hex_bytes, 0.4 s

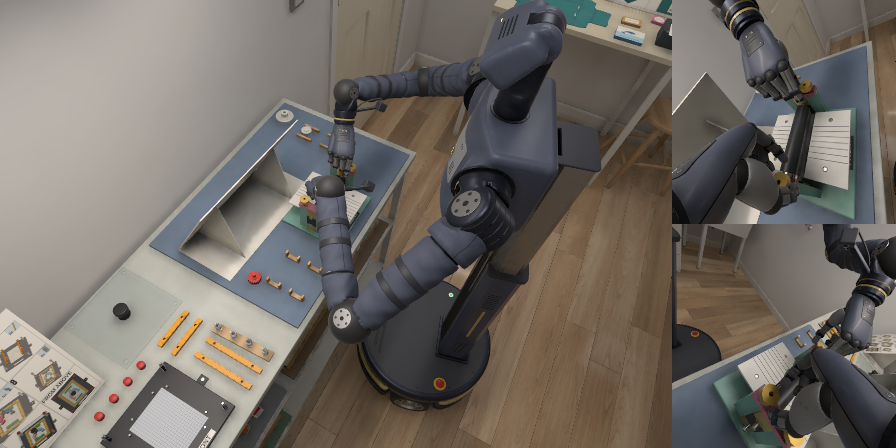R 67 1046 940, 0 100 0, -7 0 -100, 16, tips 15 25 125, 15 70 125, 6 43 74, -10 40 66, -22 40 59. L 10 1046 798, 0 100 0, 19 0 -98, 17, tips 15 -25 124, 15 -70 126, 6 -43 74, -10 -40 66, -22 -39 60. Base. Camera 1194, 3 82 57, 100 -4 0

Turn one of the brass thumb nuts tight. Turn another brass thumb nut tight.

8C97A87FE800800800D3C8108007FD80080080080080080080080080080080080073C85E802800800800D507FE7EA7FE7FE7F3804800800800800800800800800800800800800
